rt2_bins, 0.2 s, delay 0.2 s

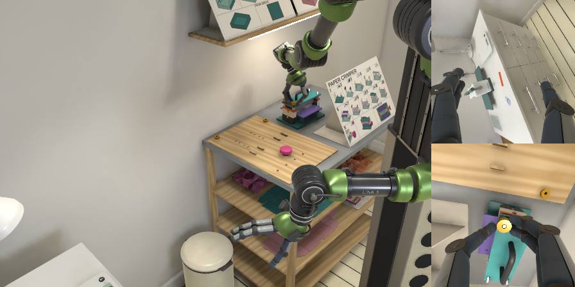R 56 -749 135, 3 -2 -100, 79 -62 4, 21, tips 0 -20 144, 12 19 145, -12 18 145. L 416 191 198, 76 -7 -65, -64 6 -76, 126, tips 0 75 145, 12 -74 147, -12 -74 147. Base. Camera 556 947 996, -6 -85 -52, -99 10 -6

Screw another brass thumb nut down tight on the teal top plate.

0 128 128 128 128 128 65 225 128 131 126 128 124 127 128 127 127 128 128 128 128 128 128 0 128 128 128 128 128 128 128 128 128 128 128 128
